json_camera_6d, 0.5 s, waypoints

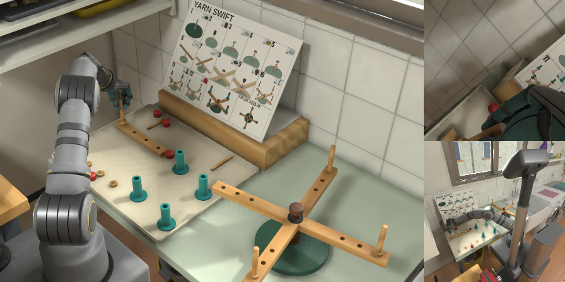R -275 -106 1612, 1 79 61, 65 -47 60, 4, tips 13 30 105, 18 49 106, 4 45 104. Base. Camera 991, 0 -79 -61
{"arm": {"position": [-0.275, -0.106, 1.612], "rotation": [-0.756, -0.396, 0.521, 0.654, -0.465, 0.596], "gripper": 0.004, "thumb": [0.013, 0.030, 0.105], "index": [0.018, 0.049, 0.106], "middle": [0.004, 0.045, 0.104]}, "base": [0.000, 0.000, 0.000]}

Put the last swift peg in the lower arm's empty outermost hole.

{"arm": {"position": [-0.199, -0.091, 1.505], "rotation": [-0.751, -0.396, 0.528, 0.660, -0.459, 0.594], "gripper": 0.000, "thumb": [0.015, 0.041, 0.102], "index": [0.018, 0.041, 0.103], "middle": [0.004, 0.045, 0.104]}, "base": [0.000, 0.000, 0.000]}
